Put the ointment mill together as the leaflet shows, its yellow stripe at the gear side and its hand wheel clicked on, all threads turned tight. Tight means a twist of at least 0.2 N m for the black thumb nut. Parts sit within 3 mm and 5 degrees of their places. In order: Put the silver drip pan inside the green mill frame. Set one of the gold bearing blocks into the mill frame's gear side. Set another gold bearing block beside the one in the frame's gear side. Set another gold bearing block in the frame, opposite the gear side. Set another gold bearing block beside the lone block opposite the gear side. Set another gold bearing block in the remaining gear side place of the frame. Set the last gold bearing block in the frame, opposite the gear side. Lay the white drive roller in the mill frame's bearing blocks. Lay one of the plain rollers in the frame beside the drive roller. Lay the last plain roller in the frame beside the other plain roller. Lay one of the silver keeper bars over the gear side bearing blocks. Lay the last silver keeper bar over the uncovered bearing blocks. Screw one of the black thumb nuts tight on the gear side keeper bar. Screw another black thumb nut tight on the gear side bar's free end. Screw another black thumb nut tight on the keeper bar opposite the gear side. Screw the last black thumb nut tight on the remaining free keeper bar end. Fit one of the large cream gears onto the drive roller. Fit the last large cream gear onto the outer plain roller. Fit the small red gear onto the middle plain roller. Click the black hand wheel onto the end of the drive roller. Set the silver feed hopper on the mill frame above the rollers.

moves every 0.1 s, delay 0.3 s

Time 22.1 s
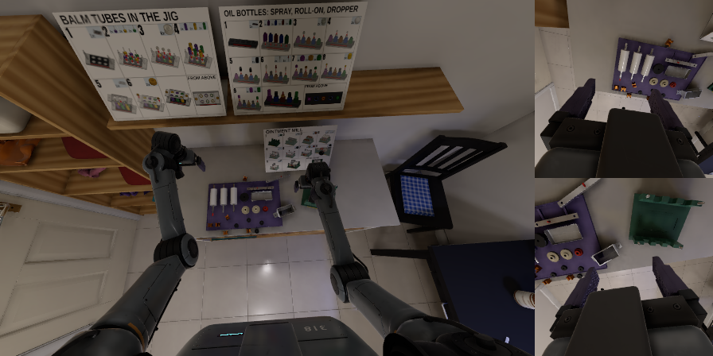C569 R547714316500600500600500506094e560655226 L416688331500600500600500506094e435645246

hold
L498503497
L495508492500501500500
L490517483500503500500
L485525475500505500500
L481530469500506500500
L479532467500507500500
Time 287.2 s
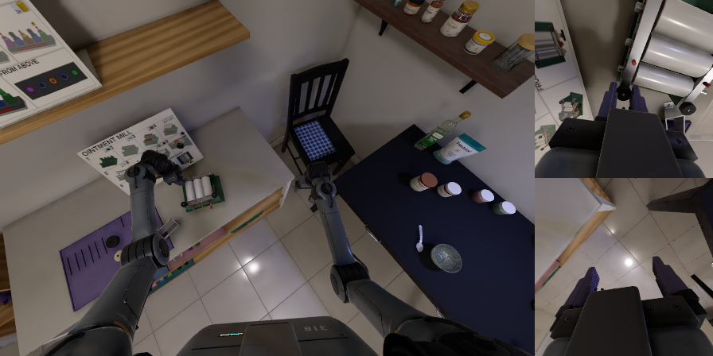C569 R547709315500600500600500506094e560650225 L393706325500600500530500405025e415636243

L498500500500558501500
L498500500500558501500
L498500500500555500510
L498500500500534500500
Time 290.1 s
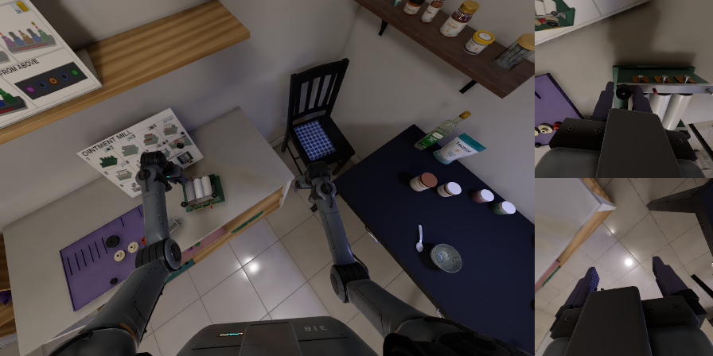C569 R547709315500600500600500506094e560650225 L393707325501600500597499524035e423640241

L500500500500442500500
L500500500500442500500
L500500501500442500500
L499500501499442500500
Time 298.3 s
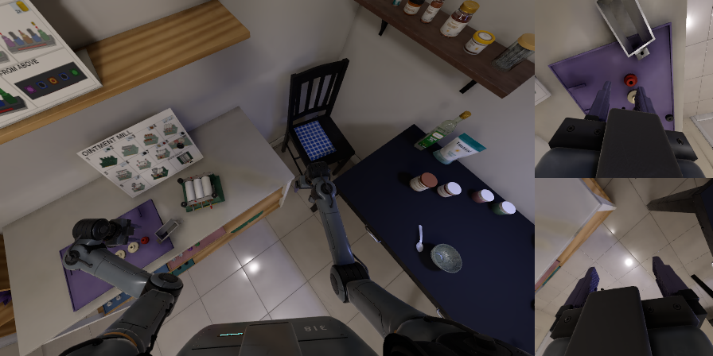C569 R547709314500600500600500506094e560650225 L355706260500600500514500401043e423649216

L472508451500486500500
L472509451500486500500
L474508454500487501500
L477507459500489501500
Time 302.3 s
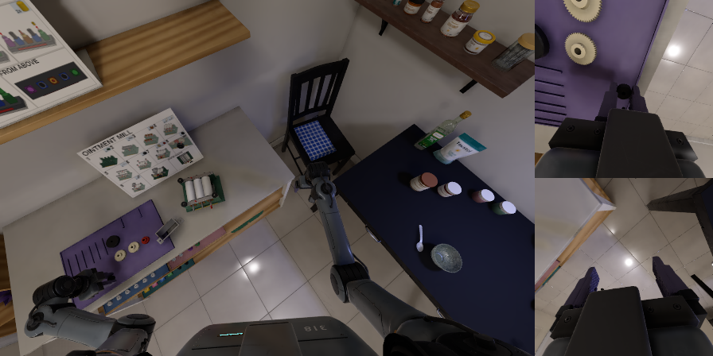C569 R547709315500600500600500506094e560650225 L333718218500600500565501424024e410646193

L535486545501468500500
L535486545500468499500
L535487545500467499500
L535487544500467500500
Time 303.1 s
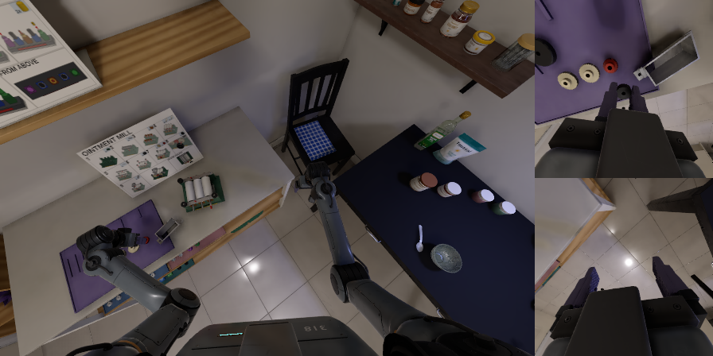C569 R547709315500600500600500506094e560650225 L364706257500600500599500513024e436651206

L535489545500467500500
L535491545500467499500
L536493546501467499500
L536495546501466500500
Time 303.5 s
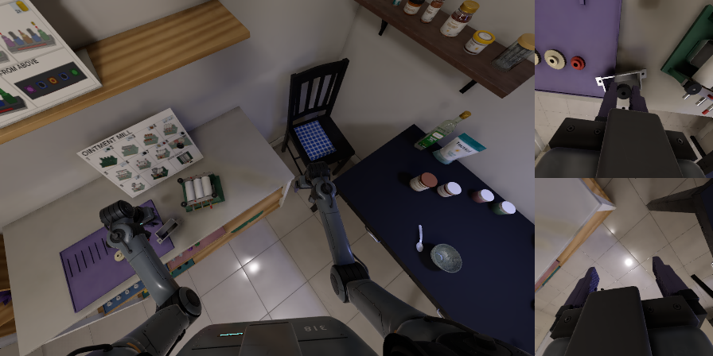C569 R547709315500600500600500506094e560650225 L380700276499600500581501559024e437651206

L537498546500466500500
L537499545500466500500
L536499546501466500500
L536499546501466500500
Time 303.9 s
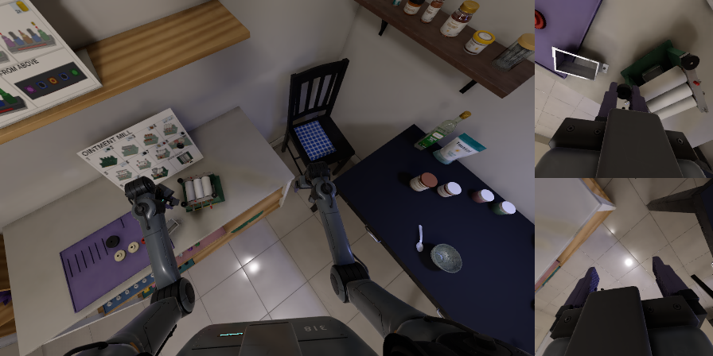C569 R547709315500600500600500506094e560650225 L396697297500600500542500591024e433651213

L536499546500466500500
L536499545500467500500
L534499542501470500500
L530499536501474500500
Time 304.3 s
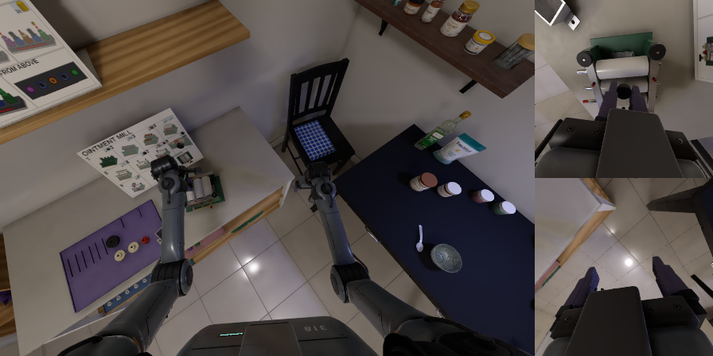C569 R547709314500600500600500506094e560650225 L412697317500600500491500600024e431647227

L519503524501482500500
L510508512500490500500
L504510503
L501507501
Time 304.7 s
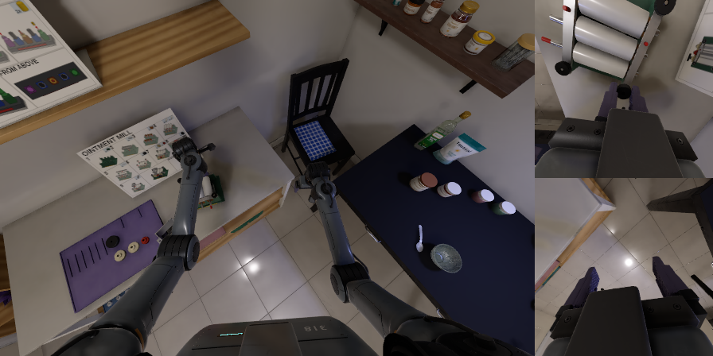C569 R547709315500600500600500506094e560650225 L426697334500600500450500587024e436639245

L499504500
L500502500
hold
hold
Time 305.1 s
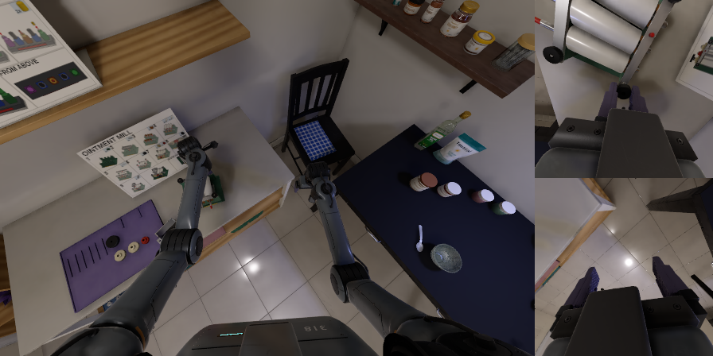C569 R547709315500600500600500506094e560650225 L427701336500600499445500584024e439637249

L501503500
L501506500
L501507500
L500507500501500500500
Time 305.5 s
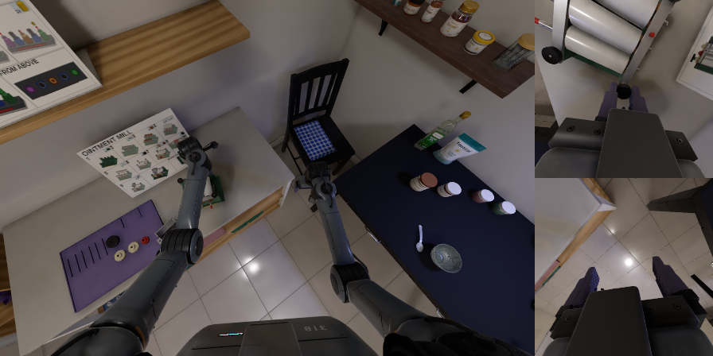C569 R547709315500600500600500506094e560650225 L427701336500600500446500584024e439637249

hold
L500502500
hold
hold
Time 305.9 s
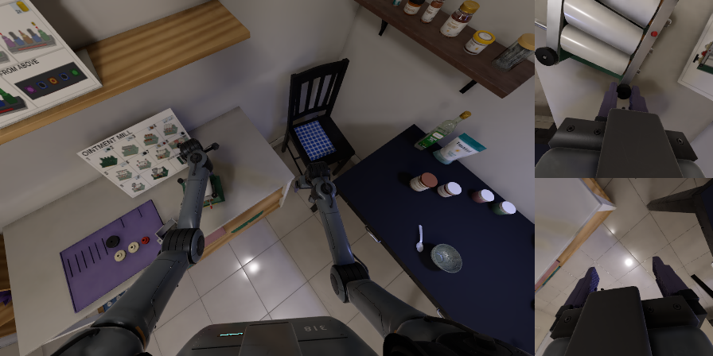C569 R547709315500600500600500506094e560650225 L427704336500600500446500584024e440636249

L500502500
L500504500500504500500
L500503500500525500500
L501501500500547500500
L501501500500556500500
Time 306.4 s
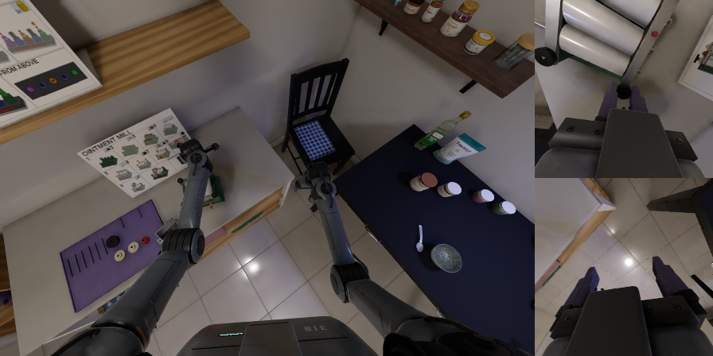C569 R547709315500600500600500506094e560650225 L427704336500600500446500584024e441636249

L501501500500558500500
L500501500500559500500
L500501499500559500500
L500501499500559500500
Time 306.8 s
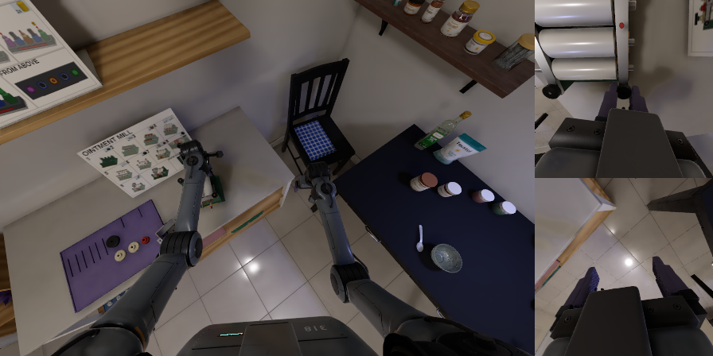C569 R546709314500600500600500506094e560650225 L427705336500600500501500600024e438638247

L500501499500559500500
L500501500500558501500
L500501500500558501500
L500501500500558500500
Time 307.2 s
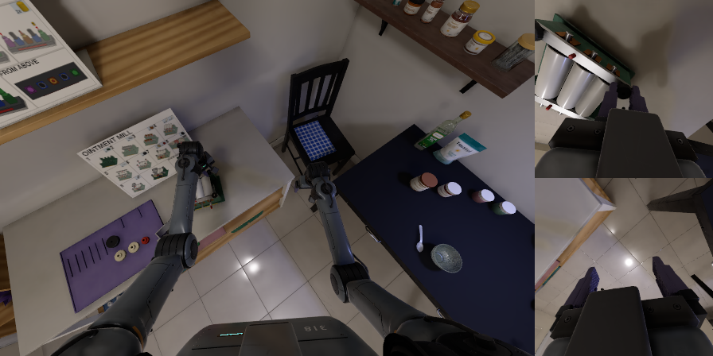C569 R547709315500600500600500506094e560650225 L427705336500600500579500562024e435639246

L500500500500558500500
L500500500500558500500
L500500500500558500500e483486514
L500500500500559500500
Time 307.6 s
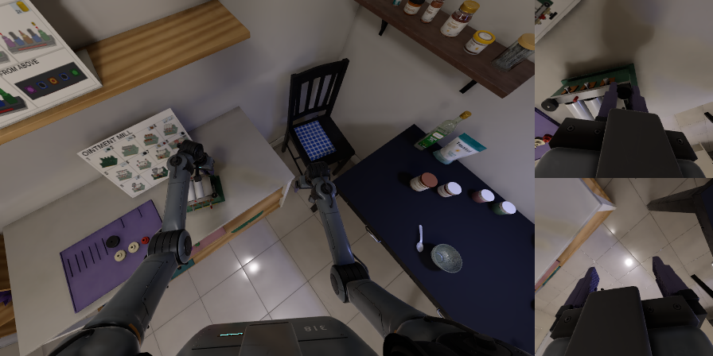C569 R547709315500600500600500506094e560650225 L427705336500600500598500478024e430637248

L500500500500558500500
L500500500501558500500
L500500500500558500500
L500500500500558500500
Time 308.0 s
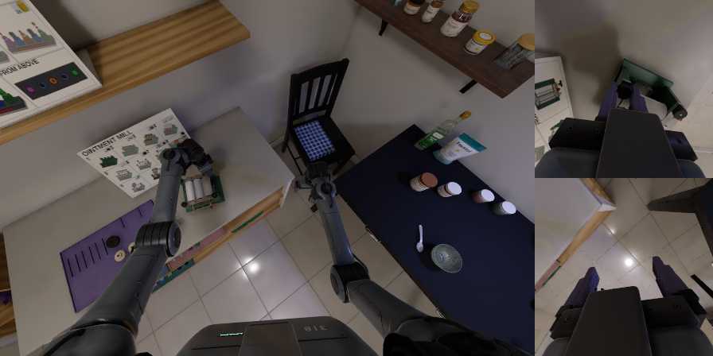C569 R547709315500600500600500506094e560650225 L427705336500600500544500410024e424631254

L500500501500558500500
L500500501500558500500
L500500501500558500500
L500500500500558500500
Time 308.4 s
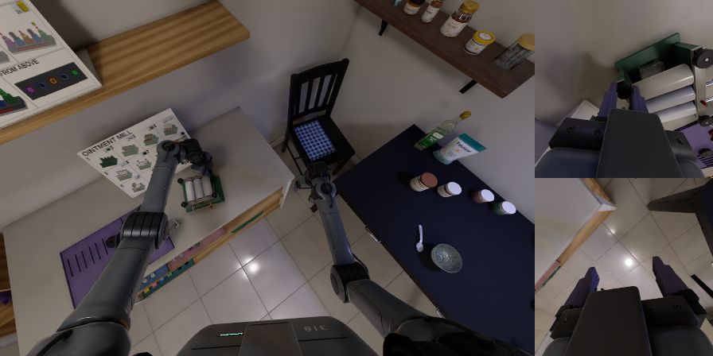C569 R547709315500600500600500506094e560650225 L427705336500600500458500409024e418624260

L500500500500554500510
L500500500500534500500
L500500500500512500500
hold
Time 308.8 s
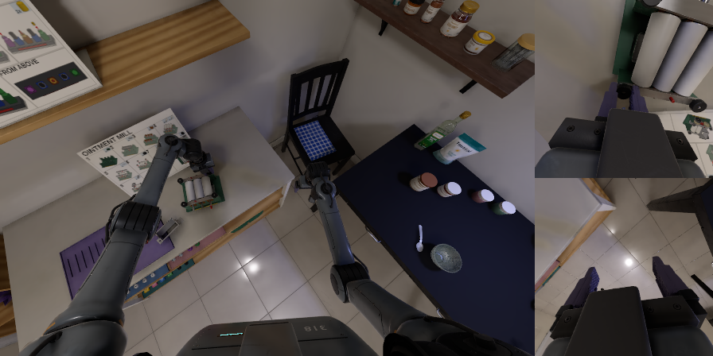C569 R547709315500600500600500506094e560650225 L427705336500600500403500475024e415618264

hold
hold
hold
hold
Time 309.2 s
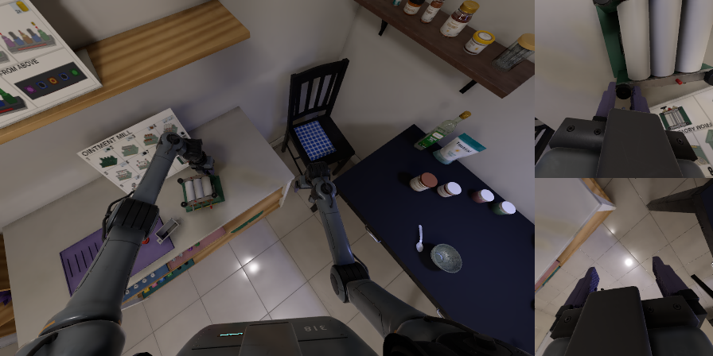C569 R547709315500600500600500506094e560650225 L427705336500600500400500505034e414616265

hold
L500500501500476500500e503507495
L500500500500451500500
L500501499500442500500
L500500500500441500500
L500500500500441500500
